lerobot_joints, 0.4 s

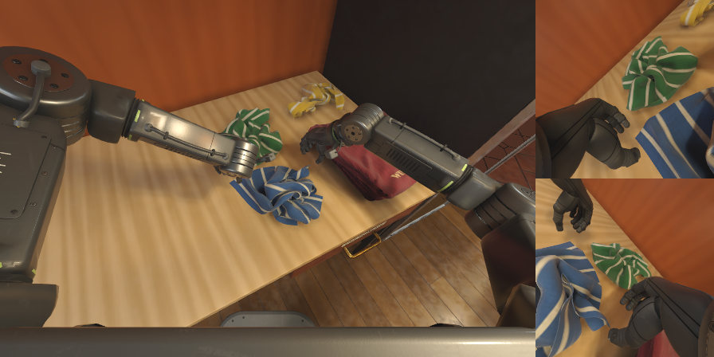R joints 55 42 -63 96 60 -57 8, 566 -131 873, 0 0 -100, 76 65 0, 38, tips 13 14 104, 18 65 105, 3 65 105, -11 66 102, -23 67 92. L joints 99 18 -129 105 54 -73 130, 513 95 847, -1 0 -100, -86 -50 1, 33, tips 13 -17 104, 18 -63 105, 3 -62 105, -11 -63 102, -23 -65 92. Torso joints 714. Base. Head 0 54. Camera 127 -1 1373, 58 0 -82, 0 -100 0
{"right_j1.pos": 54.8, "right_j2.pos": 42.1, "right_j3.pos": -62.9, "right_j4.pos": 96.0, "right_j5.pos": 60.2, "right_j6.pos": -57.3, "right_j7.pos": 7.7, "right_grip.pos": 47, "right_thumb_x.pos": 12.6, "right_thumb_y.pos": 14.1, "right_thumb_z.pos": 104.5, "right_index_x.pos": 17.9, "right_index_y.pos": 65.1, "right_index_z.pos": 105.4, "right_middle_x.pos": 3.2, "right_middle_y.pos": 64.5, "right_middle_z.pos": 105.2, "right_ring_x.pos": -10.7, "right_ring_y.pos": 65.8, "right_ring_z.pos": 101.9, "right_little_x.pos": -23.3, "right_little_y.pos": 67.3, "right_little_z.pos": 92.0, "left_j1.pos": 98.8, "left_j2.pos": 18.5, "left_j3.pos": -129.0, "left_j4.pos": 105.0, "left_j5.pos": 54.5, "left_j6.pos": -73.2, "left_j7.pos": 130.5, "left_grip.pos": 41, "left_thumb_x.pos": 12.8, "left_thumb_y.pos": -16.7, "left_thumb_z.pos": 104.1, "left_index_x.pos": 17.6, "left_index_y.pos": -62.5, "left_index_z.pos": 105.3, "left_middle_x.pos": 3.1, "left_middle_y.pos": -62.2, "left_middle_z.pos": 105.2, "left_ring_x.pos": -10.6, "left_ring_y.pos": -63.1, "left_ring_z.pos": 102.1, "left_little_x.pos": -23.5, "left_little_y.pos": -65.2, "left_little_z.pos": 92.0, "t1.pos": 713.5, "forward.pos": 0.0, "left.pos": 0.0, "turn_left.pos": 0.0, "pan.pos": 0.0, "tilt.pos": 54.4}

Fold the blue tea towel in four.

{"right_j1.pos": 53.8, "right_j2.pos": 41.0, "right_j3.pos": -63.5, "right_j4.pos": 93.8, "right_j5.pos": 59.7, "right_j6.pos": -55.7, "right_j7.pos": 6.4, "right_grip.pos": 47, "right_thumb_x.pos": 12.7, "right_thumb_y.pos": 14.2, "right_thumb_z.pos": 104.2, "right_index_x.pos": 17.9, "right_index_y.pos": 64.7, "right_index_z.pos": 106.1, "right_middle_x.pos": 3.2, "right_middle_y.pos": 64.7, "right_middle_z.pos": 105.4, "right_ring_x.pos": -10.7, "right_ring_y.pos": 65.6, "right_ring_z.pos": 101.9, "right_little_x.pos": -23.3, "right_little_y.pos": 67.2, "right_little_z.pos": 92.0, "left_j1.pos": 95.9, "left_j2.pos": 16.4, "left_j3.pos": -129.3, "left_j4.pos": 101.6, "left_j5.pos": 53.2, "left_j6.pos": -73.0, "left_j7.pos": 132.0, "left_grip.pos": 42, "left_thumb_x.pos": 12.9, "left_thumb_y.pos": -16.4, "left_thumb_z.pos": 104.2, "left_index_x.pos": 17.6, "left_index_y.pos": -63.2, "left_index_z.pos": 105.0, "left_middle_x.pos": 3.1, "left_middle_y.pos": -62.2, "left_middle_z.pos": 105.3, "left_ring_x.pos": -10.6, "left_ring_y.pos": -63.6, "left_ring_z.pos": 102.1, "left_little_x.pos": -23.4, "left_little_y.pos": -65.0, "left_little_z.pos": 92.0, "t1.pos": 713.0, "forward.pos": 0.0, "left.pos": 0.0, "turn_left.pos": 0.0, "pan.pos": -0.1, "tilt.pos": 54.4}
